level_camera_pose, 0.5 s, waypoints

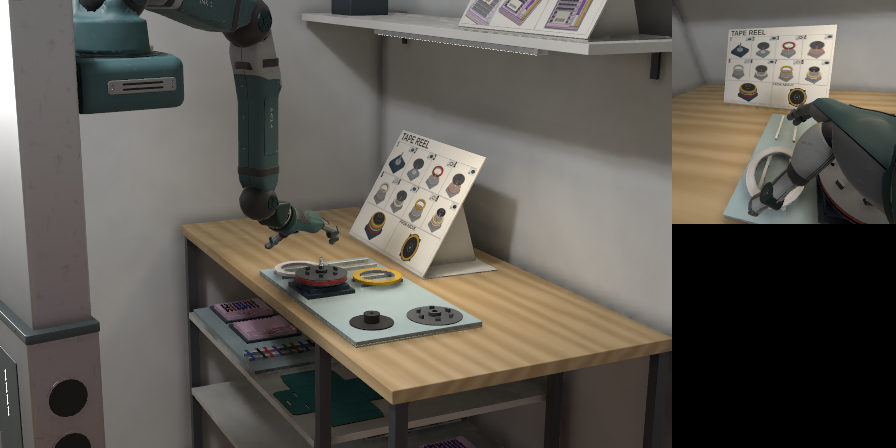R -76 587 2174, -13 73 67, 96 -8 28, 96, tips 15 -25 116, 21 114 119, 4 115 120. Camera 675, 0 24 97, 100 0 0
R481647794487573567596492528096t500500500i500500500m500500500

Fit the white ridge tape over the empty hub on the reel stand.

R480657796486570570596491528096t500505502i500499501m500499501
